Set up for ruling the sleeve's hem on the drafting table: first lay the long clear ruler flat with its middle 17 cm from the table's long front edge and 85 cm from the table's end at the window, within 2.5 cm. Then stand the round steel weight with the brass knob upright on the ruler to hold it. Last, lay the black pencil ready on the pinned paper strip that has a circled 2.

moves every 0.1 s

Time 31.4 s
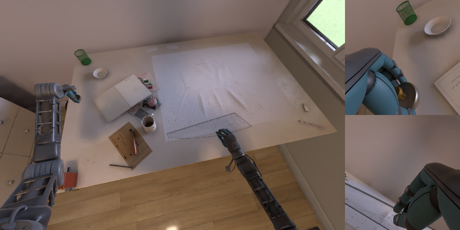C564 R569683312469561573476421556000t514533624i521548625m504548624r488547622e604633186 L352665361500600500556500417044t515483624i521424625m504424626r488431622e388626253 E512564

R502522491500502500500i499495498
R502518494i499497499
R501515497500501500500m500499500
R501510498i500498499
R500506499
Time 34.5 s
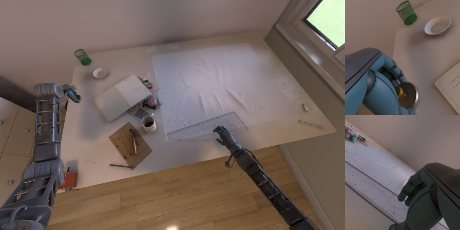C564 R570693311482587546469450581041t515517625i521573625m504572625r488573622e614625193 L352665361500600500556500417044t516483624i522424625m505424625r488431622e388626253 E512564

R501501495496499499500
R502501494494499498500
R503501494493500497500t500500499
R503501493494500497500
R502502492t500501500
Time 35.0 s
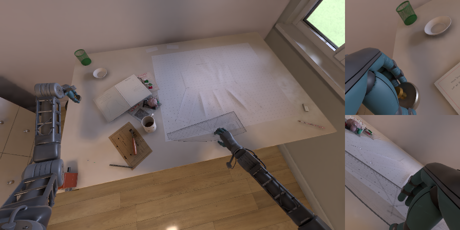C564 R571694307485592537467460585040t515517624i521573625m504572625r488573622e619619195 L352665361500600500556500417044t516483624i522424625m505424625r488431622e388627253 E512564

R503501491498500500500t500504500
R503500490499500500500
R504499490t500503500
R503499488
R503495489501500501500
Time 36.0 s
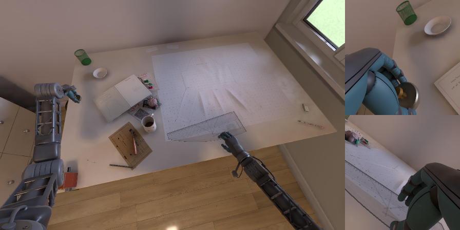C564 R573686300483588544468453582036t515521624i521573625m504572625r488573622e620617183 L352665361500600500556500417044t516483624i522424625m505424625r488431622e388626253 E512564

R499487503505500502500
R499491503504500502500
R499495502
hold
hold
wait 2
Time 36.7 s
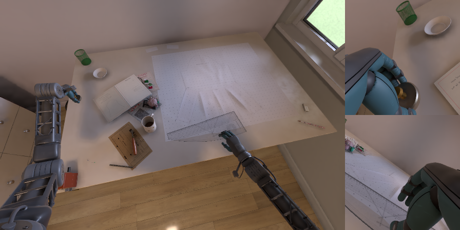C564 R573682301480585549469447579036t515521624i521573625m504572625r488573622e618618181 L352665361500600500556500417044t516483624i522424625m505424625r488431622e388626253 E512564

hold
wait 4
R503499500 L512499500500503500500
R506499500500501500500 L526498500500506500500
R509499500 L540499499500509500500
R510499499500502500500 L548498499500512500500
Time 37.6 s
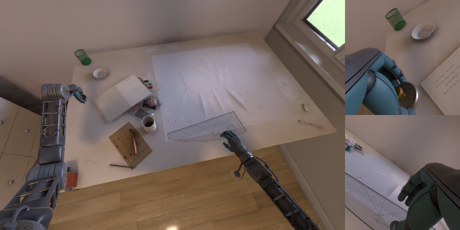C564 R575682301481585550470447579036t515521624i521573625m504572625r488573622e619617181 L364664360500600500548500412044t515483624i522424625m505424625r488431622e390629251 E512564

R512498499 L552498499500513500500
R513498499500502500500 L553497499500513500500
R516497500500502499500 L553498499499513499500
R516498499500502499500 L553498499499513499500
R517497499500503500500 L553497499500512500500
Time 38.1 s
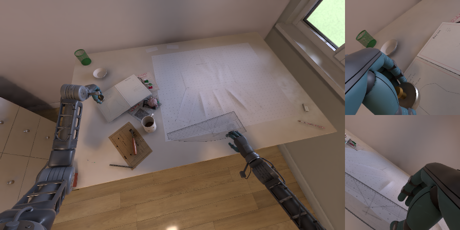C564 R583681300483585550473447580036t515521624i521573625m504572625r488573622e620615179 L392664360500600500526500403044t515483624i522424625m505424625r488431622e394633248 E512564

R518497499500503500500 L554498499500512500500
R518497498500503500500 L553498499500513499500
R518497499500503500500 L553498500500513499500
R518497499500503500500 L553497499500513500500
R519497499500502500500 L553498499500513500500
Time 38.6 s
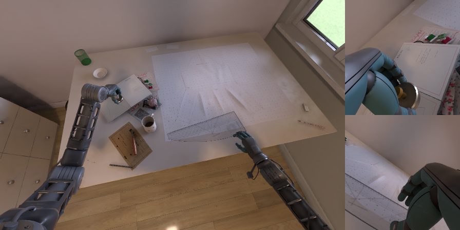C564 R593679300486585551477447582036t515521624i521573625m504572625r488573622e622612177 L421663359499600500503500400044t515483624i522424625m505424625r488431622e401636249 E512564

R519497499500502500500 L553498499500513499500
R518498499500503500500 L553497499500513499500
R518498499500503500500 L553497499500512500500
R518497498500503500500 L553498499500512500500
R518496499500503500500 L553498499500513500500
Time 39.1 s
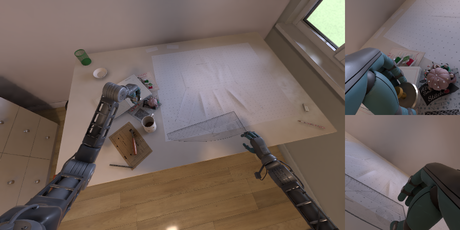C564 R603677299488585552481447583036t515521624i521573625m504572625r488573622e623609175 L449662359500600500480500402044t515483624i522424625m505424625r488431622e409637254 E512564

R517497499 L553498499500513499500
R517498499500502500500 L552498498500513500500
R516497499500503499500 L553500496500513500500
R514498499 L553500494500513500500
R513499499500502500500 L552502492500513499500
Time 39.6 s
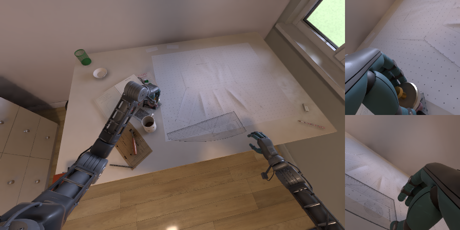C564 R611676298491585552484447584036t515521624i521573625m504572625r488573622e625606175 L477662357499600500457499409044t515483624i522424625m505424625r488431622e420637260 E512564

R513498500 L552502490500512499500
R511498499500502500500 L552504488500512500500t503471493i498518497
R510498499 L551505486500513500500e515496509
R509499499500501500500 L550506484500513500500e510494511
R508498500500501500500 L549507482500513499500e507492512
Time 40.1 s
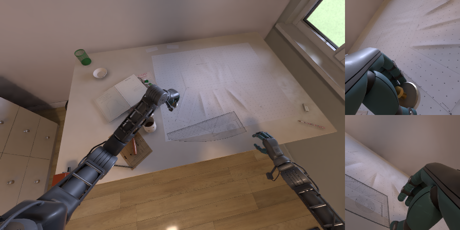C564 R617675298492585552487447584036t515521624i521573625m504572625r488573622e626604174 L504665350499600500438499422044t516483624i521424626m505424625r488431622e429635265 E512564

R507499500 L549508480500513499500e508492512
R506499500500501500500 L547509479500513500500e508490514
R504500500 L547510477500513500500e509489515
L546510477500512499500e513489513
R501500500 L545511477500512499500
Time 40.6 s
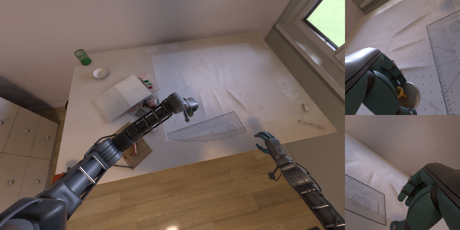C564 R619675298492585552488447584036t515521624i521573625m504572625r488573622e626604174 L529671338499600500422500438044t516483624i521424626m505424625r488431622e435630272 E512564

L546511477499513500500
L547512476499513500500t501471493i499518496
L546513477500512499500
L544517478501511499500
L541523479500508500500e529489502
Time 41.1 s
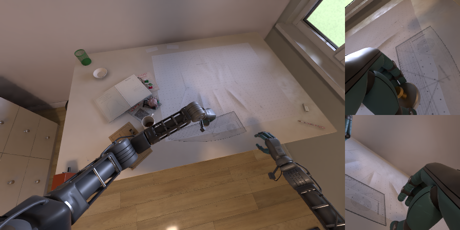C564 R619675298492585552488447584036t515521624i521573625m504572625r488573622e626604174 L553679326500600500410500456044t516483624i520424626m505424625r488431622e451628272 E512564

L536527481e525484508
L523529489e518485508
L511529495e513490505
L503524498e508494502
L501516500e506496501
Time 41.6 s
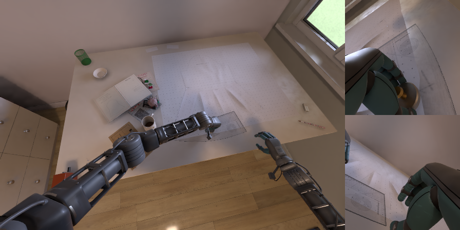C564 R619675298492585552488447584036t515521624i521573625m504572625r488573622e626604174 L562693321499600500409499458044t516483624i520424626m505424625r488431622e461622274 E512564

L500508500t500471493e502498500
R500500500
hold
L500499501
hold
hold
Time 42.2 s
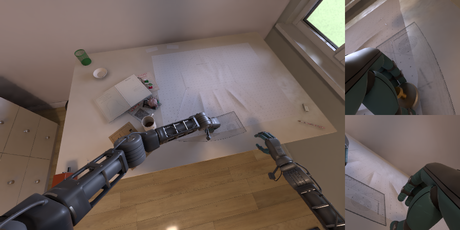C564 R619675298492585552488447584036t515521624i521573625m504572625r488573622e626604174 L561695322500600500409499458044t515483624i520424626m505424625r488431622e462621274 E512564

hold
L500502500
L500504500e501498502
L500505500e501496503
L500505501e502496503
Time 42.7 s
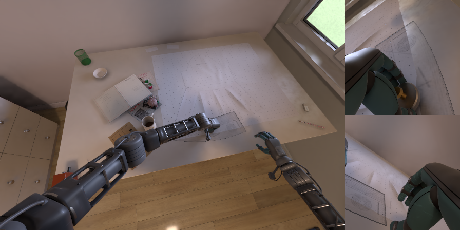C564 R619675298492585552488447584036t515521624i521573625m504572625r488573622e626604174 L561696322499600500409499458044t515483624i520424626m505424625r488431622e462621275 E512564

L501505500e503497502
L501505500e502496501
L499499500e499501499
hold
hold
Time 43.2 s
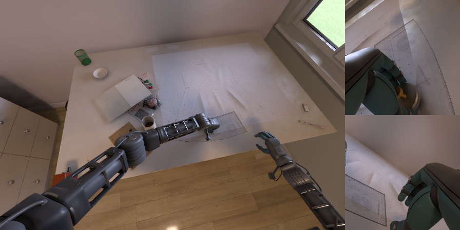C564 R619675298492585552488447584036t515521624i521573625m504572625r488573622e626604174 L561697322500600500409500458044t515484624i520424625m505424625r488431622e463620275 E512564

L501499500
hold
hold
hold
hold
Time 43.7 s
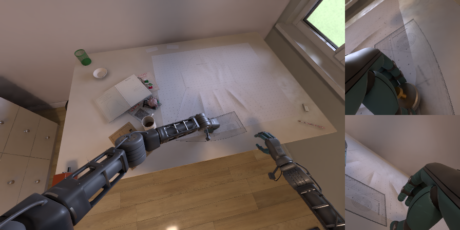C564 R619675298492585552488447584036t515521624i521573625m504572625r488573622e626604174 L561697322500600500409499458044t515484624i520424626m505424625r488431622e463620275 E512564

hold
L501500500t501482497i500511498m500507498
Lt500497500i500502500m500501500
L500500500t500502500i500498500m500498500r500498500
Lt500503500i499496500m500496500r500496500
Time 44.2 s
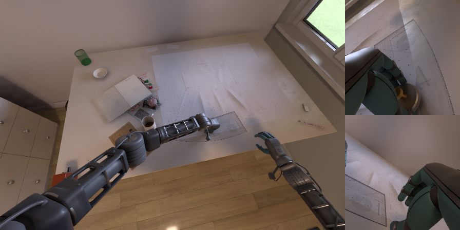C564 R619675298492585552488447584036t515521624i521573625m504572625r488573622e626604174 L562697322500600500409500458048t514486625i521423626m504423625r488431622e463620275 E512564

Lt500507500i500492500m500492500r500488500
Lt500509500i500490500m500490500r500486500
Lt500505500i500494500m500494500r500488500
Li500498500
Lt501499500
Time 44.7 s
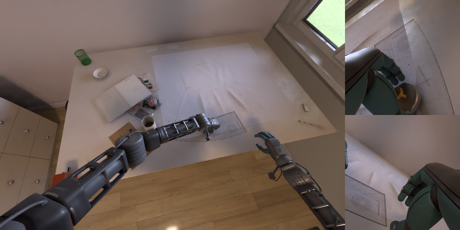C564 R619675298492585552488447584036t515521624i521573625m504572625r488573622e626604174 L562697322500600500409500458065t514494625i520413626m504414625r488414622e463620275 E512564

hold
hold
hold
hold
hold
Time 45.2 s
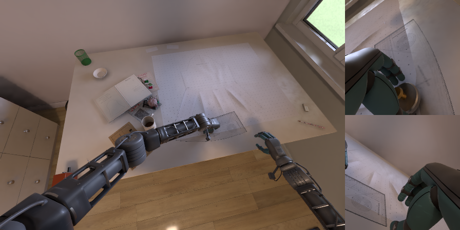C564 R619675298492585552488447584036t515521624i521573625m504572625r488573622e626604174 L562697322500600500409500458064t515493625i521413626m504414625r488414622e463620275 E512564

hold
hold
Lm499499500
hold
hold
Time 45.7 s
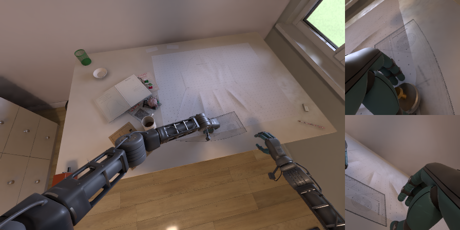C564 R619675298492585552488447584036t515521624i521573625m504572625r488573622e626604174 L562697322500600500409500458065t515493625i521413626m504413625r488414622e463620275 E512564

hold
hold
hold
Lm501500500
hold
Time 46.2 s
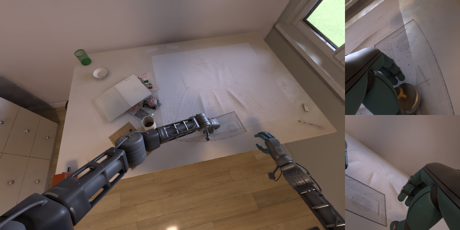C564 R619675298492585552488447584036t515521624i521573625m504572625r488573622e626604174 L562697322500600500409500458065t515493625i521413626m503413625r488414622e463620275 E512564

hold
hold
hold
Lm500501500
hold
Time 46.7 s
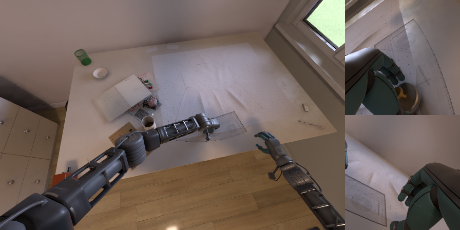C564 R619675298492585552488447584036t515521624i521573625m504572625r488573622e626604174 L561697322500600500409500458065t515493625i521413626m504413625r488414622e463620275 E512564

hold
hold
hold
hold
hold
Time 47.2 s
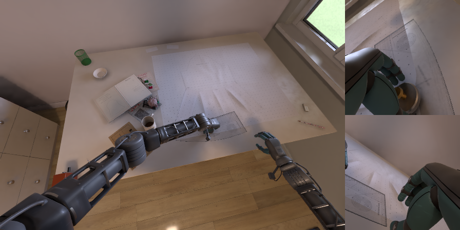C564 R619675298492585552488447584036t515521624i521573625m504572625r488573622e626604174 L562697322500600500409499458064t515493625i521413626m504414625r488414622e463620275 E512564

hold
Lm499500500
hold
hold
hold
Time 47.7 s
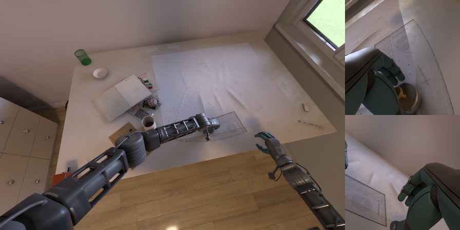C564 R619675298492585552488447584036t515521624i521573625m504572625r488573622e626604174 L562697322500600500409499458064t515493625i521413626m503414625r488414622e463620275 E512564

hold
hold
hold
Lm501500501
hold
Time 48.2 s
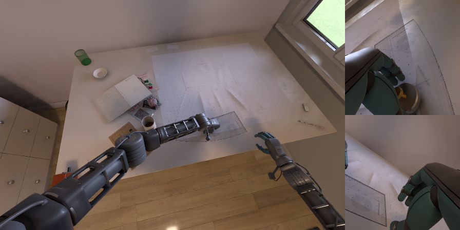C564 R619675298492585552488447584036t515521624i521573625m504572625r488573622e626604174 L562697322500600500409500458064t515493625i521413626m504414625r488414622e463620275 E512564

Lm501499500
hold
hold
hold
hold
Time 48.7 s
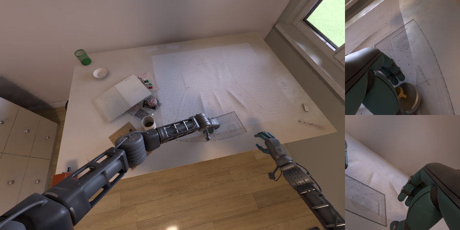C564 R619675298492585552488447584036t515521624i521573625m504572625r488573622e626604174 L561697322500600500409500458065t515493625i521413626m504413625r488414622e463620275 E512564

hold
hold
hold
Lm499500500
hold
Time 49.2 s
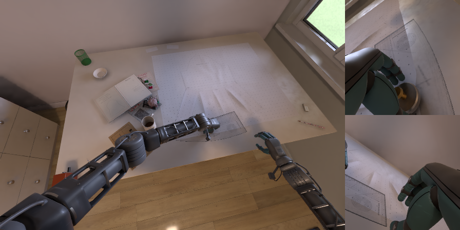C564 R619675298492585552488447584036t515521624i521573625m504572625r488573622e626604174 L562697322500600500409500458065t515493625i521413626m504413625r488414622e463620275 E512564

hold
hold
hold
hold
hold
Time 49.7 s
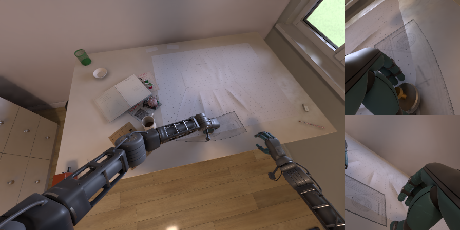C564 R619675298492585552488447584036t515521624i521573625m504572625r488573622e626604174 L562697322500600500409500458065t515493625i521413626m504413625r488414622e463620275 E512564

hold
Lm501500500
hold
hold
hold
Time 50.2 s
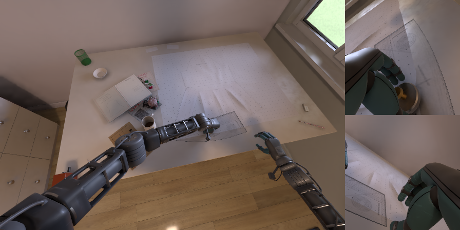C564 R619675298492585552488447584036t515521624i521573625m504572625r488573622e626604174 L562697322500600500409499458065t515493625i521413626m504414625r488414622e463620275 E512564

hold
hold
hold
hold
Lm499500500
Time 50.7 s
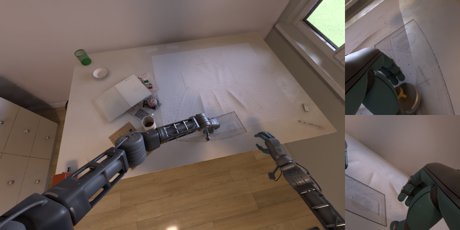C564 R619675298492585552488447584036t515521624i521573625m504572625r488573622e626604174 L562697322500600500409499458065t515493625i521413626m504414625r488414622e463620275 E512564

hold
hold
hold
hold
hold
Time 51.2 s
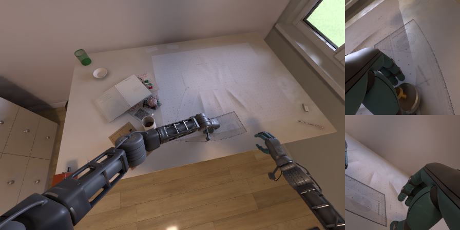C564 R619675298492585552488447584036t515521624i521573625m504572625r488573622e626604174 L562697322500600500409499458065t515493625i521413626m504414625r488414622e463620275 E512564

hold
hold
Lm501500500
hold
hold
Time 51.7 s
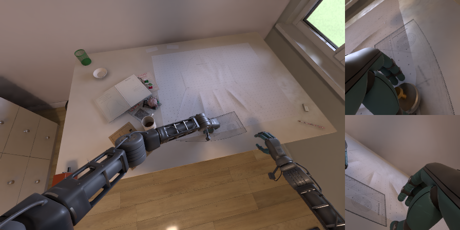C564 R619675298492585552488447584036t515521624i521573625m504572625r488573622e626604174 L562697322500600500409499458065t515493625i521413626m504414625r488414622e463620275 E512564

hold
hold
hold
hold
hold
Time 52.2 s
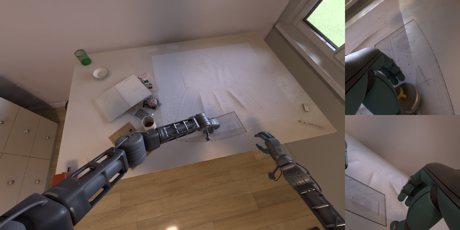C564 R619675298492585552488447584036t515521624i521573625m504572625r488573622e626604174 L562697322500600500409499458064t515493625i521413626m504414625r488414622e463620275 E512564

hold
Lm499501501
hold
Lm499500500
hold
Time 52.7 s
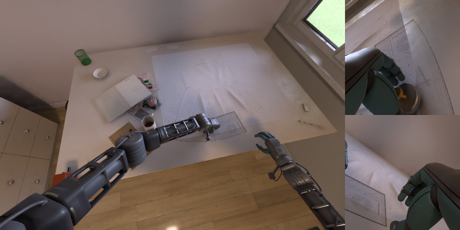C564 R619675298492585552488447584036t515521624i521573625m504572625r488573622e626604174 L562697322500600500409500458064t515493625i521413626m504414626r488414622e463620275 E512564

hold
hold
hold
Lm501500500
hold
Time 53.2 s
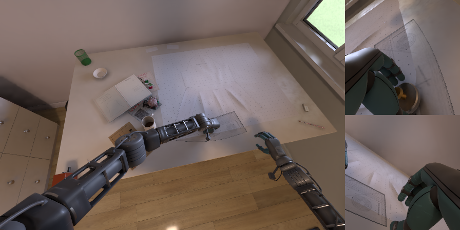C564 R619675298492585552488447584036t515521624i521573625m504572625r488573622e626604174 L562697322500600500409500458064t515493625i521413626m504414625r488414622e463620275 E512564

hold
hold
hold
Lm500499500
hold
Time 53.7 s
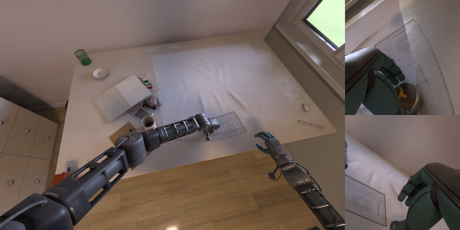C564 R619675298492585552488447584036t515521624i521573625m504572625r488573622e626604174 L561697322500600500409500458064t515493625i521413626m504414625r488414622e463620275 E512564

hold
hold
hold
hold
hold
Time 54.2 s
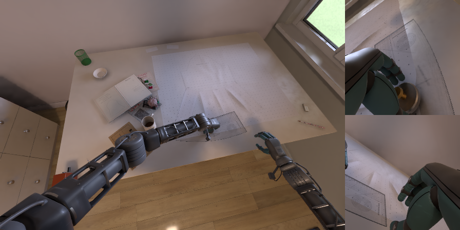C564 R619675298492585552488447584036t515521624i521573625m504572625r488573622e626604174 L562697322500600500409499458065t515493625i521413626m504413625r488414622e463620275 E512564

Lm499500500
hold
hold
hold
hold
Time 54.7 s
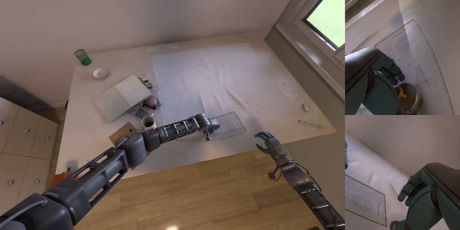C564 R619675298492585552488447584036t515521624i521573625m504572625r488573622e626604174 L562697322500600500409500458065t515493625i521413626m503414625r488414622e463620275 E512564

hold
Lm501500500
hold
hold
hold
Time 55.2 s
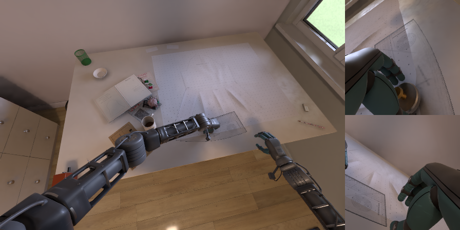C564 R619675298492585552488447584036t515521624i521573625m504572625r488573622e626604174 L562697322500600500409499458065t515493625i521413626m504414625r488414622e463620275 E512564

hold
hold
hold
hold
hold
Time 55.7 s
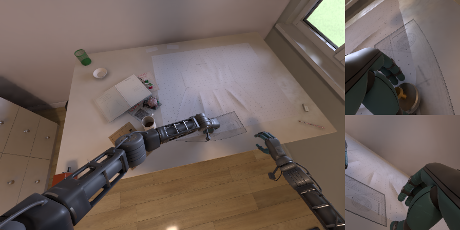C564 R619675298492585552488447584036t515521624i521573625m504572625r488573622e626604174 L562697322500600500409499458065t515493625i521413626m504414625r488414622e463620275 E512564

hold
hold
hold
hold
L500490500e494496507
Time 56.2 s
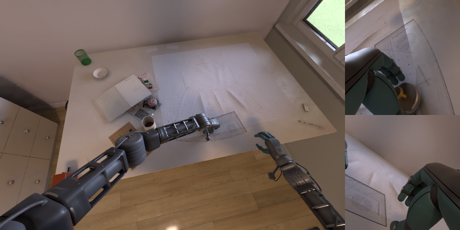C564 R619675298492585552488447584036t515521624i521573625m504572625r488573622e626604174 L562697322500600500409499458065t515493625i521413626m504414625r488414622e463620275 E512564

L500478500m499500501e488490515
L499468501m499500500e485484521
L499466500e486483519
L500471500e490487513
L500479500m501500500
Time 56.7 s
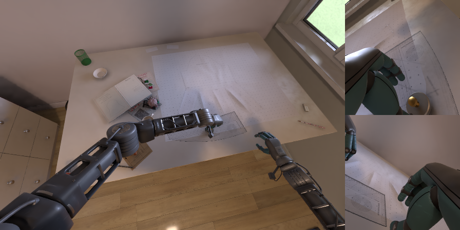C564 R619675298492585552488447584036t515521624i521573625m504572625r488573622e626604174 L562683322500600500409500458064t515493625i521413626m503414625r488414622e457614283 E512564

L500488500
hold
hold
hold
Li500499500m500501500
Lt500504500i499494500m500513496r500506499
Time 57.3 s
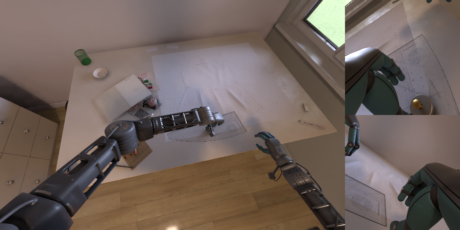C564 R619675298492585552488447584036t515521624i521573625m504572625r488573622e626604174 L561680322500600500409500458064t515493625i521413626m504414625r488414622e456613284 E512564

Lt500511500i497488500m500533479r500527489
Lt500516499i496485499m501538462r502544466
Lt500514498i496488498m502525461r503535451
Lr502515460
Lm501503490
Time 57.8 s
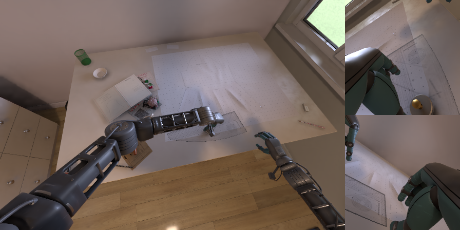C564 R619675298492585552488447584036t515521624i521573625m504572625r488573622e626604174 L561680322500600500409500458070t515511623i516395624m506456581r490460572e456613284 E512564

Lm500501494r500500494
Lt500501500m500500495
hold
hold
hold
